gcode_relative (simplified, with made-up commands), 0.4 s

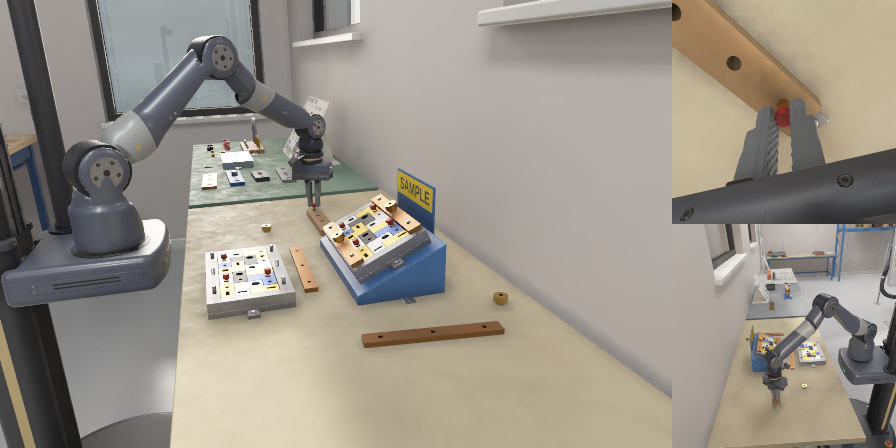R 576 260 44, 1 0 -100, -87 50 0, 12. Base. Camera 296 -1137 457, 23 92 -32, 97 -25 -3

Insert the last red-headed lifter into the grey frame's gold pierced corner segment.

G91 G1 X-1.4 Y-2.8 Z30.4 A0.0 B0.0 C0.0 S0.2
